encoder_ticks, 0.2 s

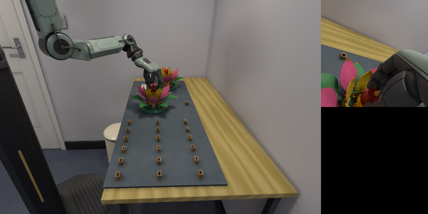R joints -8 -2 94 -40 -82 78, 515 -71 140, 3 -7 -100, 38 -92 8, 25, tips 19 33 149, 31 77 150, 8 77 150, -13 52 67. Torso joints 840. Base. Camera -52 -815 509, 56 68 -47, 77 -64 0
1957,2026,3114,1589,1119,2937,25,19,33,149,31,77,150,8,77,150,-13,52,67,840,0,0,2048

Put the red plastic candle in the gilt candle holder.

1957,2026,3114,1589,1119,2937,26,19,32,149,31,78,150,8,78,150,-13,52,67,840,0,0,2048
